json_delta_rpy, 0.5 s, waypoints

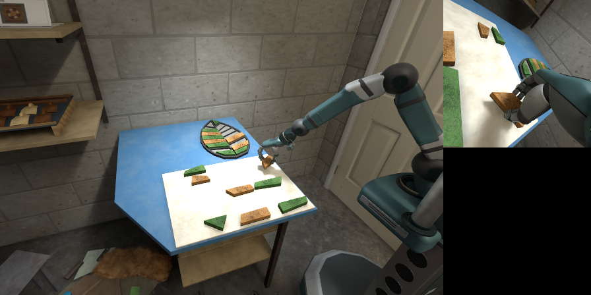R 476 405 69, -1 4 -100, 76 65 2, 37, tips 15 19 124, 21 72 126, 4 70 125. Base. Camera -289 915 711, 79 -28 -54, -32 -95 2

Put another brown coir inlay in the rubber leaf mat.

{"arm": {"position": {"x": -97.2, "y": 81.0, "z": 6.6}, "rotation": {"roll": 4.8, "pitch": -5.2, "yaw": 12.2}, "grip": 0.23, "thumb": {"thumb_x": 1.3, "thumb_y": 11.7, "thumb_z": -1.8}, "index": {"index_x": 0.0, "index_y": -7.0, "index_z": -1.1}, "middle": {"middle_x": 0.1, "middle_y": -2.0, "middle_z": -0.7}}}
